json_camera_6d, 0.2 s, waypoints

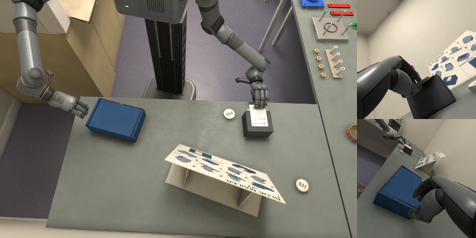R -447 -44 998, 20 41 89, 91 26 -32, 30, tips 17 24 123, 26 69 124, 6 70 125, -15 71 121. L 382 -63 1061, -4 100 -8, 1 8 100, 0, tips 17 -40 123, 24 -56 124, 6 -57 125, -13 -55 121. Base. Camera 1020, -1 -41 -91
{"right": {"position": [-0.447, -0.044, 0.998], "rotation": [0.360, -0.874, 0.325, 0.912, 0.256, -0.320], "gripper": 0.030, "thumb": [0.017, 0.024, 0.123], "index": [0.026, 0.069, 0.124], "middle": [0.006, 0.070, 0.125], "ring": [-0.015, 0.071, 0.121]}, "left": {"position": [0.382, -0.063, 1.061], "rotation": [-0.999, -0.037, 0.016, 0.013, 0.083, 0.996], "gripper": 0.000, "thumb": [0.017, -0.040, 0.123], "index": [0.024, -0.056, 0.124], "middle": [0.006, -0.057, 0.125], "ring": [-0.013, -0.055, 0.121]}, "base": [0.000, 0.000, 0.000]}

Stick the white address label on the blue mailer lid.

{"right": {"position": [-0.447, -0.044, 0.998], "rotation": [0.360, -0.874, 0.325, 0.912, 0.256, -0.320], "gripper": 0.030, "thumb": [0.017, 0.023, 0.123], "index": [0.025, 0.069, 0.124], "middle": [0.006, 0.070, 0.125], "ring": [-0.015, 0.071, 0.121]}, "left": {"position": [0.383, -0.063, 1.061], "rotation": [-0.999, -0.037, 0.015, 0.012, 0.083, 0.997], "gripper": 0.000, "thumb": [0.017, -0.046, 0.122], "index": [0.024, -0.054, 0.123], "middle": [0.006, -0.054, 0.124], "ring": [-0.013, -0.053, 0.120]}, "base": [0.000, 0.000, 0.000]}
